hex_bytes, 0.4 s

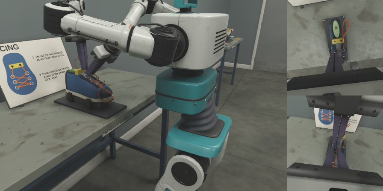R -235 267 957, -61 70 37, 52 1 85, 17. L -266 250 976, 6 100 -4, 52 0 85, 2. Base. Camera 1301, 0 37 93, 100 -1 0

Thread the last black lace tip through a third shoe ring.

80B7FF7F87F37C57F3E8D800800800800800800FFF800800800
